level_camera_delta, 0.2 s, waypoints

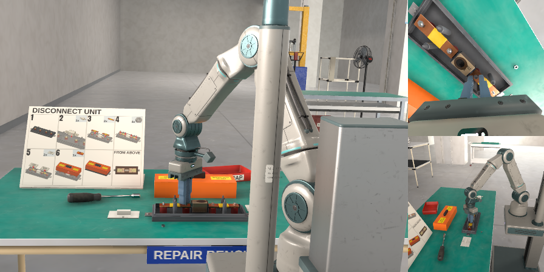R -42 439 1305, 0 100 0, -55 0 -84, 13. Base. Camera 1339, 1 18 98, 100 -4 0

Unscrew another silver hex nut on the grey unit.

R502500501500537500500 B500500500
